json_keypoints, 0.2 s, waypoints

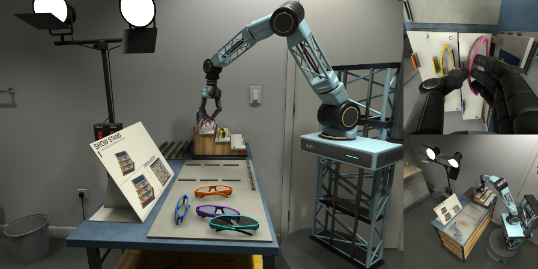R 448 -521 236, 7 -5 -100, 79 -61 9, 1, tips 0 -15 176, 30 13 178, 0 9 178, -30 12 178. Base. Camera 1189 709 452, -47 -85 -22, -87 49 -3
{"arm": {"points": [439.8, -515.4, 355.9, 439.8, -515.1, 235.4, 456.6, -527.9, 237.2], "thumb": [0.0, -15.3, 175.8], "index": [30.3, 13.4, 178.3], "middle": [0.0, 9.3, 177.6], "ring": [-30.3, 12.4, 178.4]}, "base": [0.0, 0.0, 0.000]}

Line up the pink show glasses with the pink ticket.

{"arm": {"points": [433.4, -532.1, 370.7, 432.3, -531.3, 250.3, 448.7, -543.5, 251.8], "thumb": [0.0, -7.1, 172.9], "index": [30.3, 8.9, 176.5], "middle": [0.0, 6.7, 176.7], "ring": [-30.3, 7.2, 176.4]}, "base": [0.1, 0.0, 0.000]}
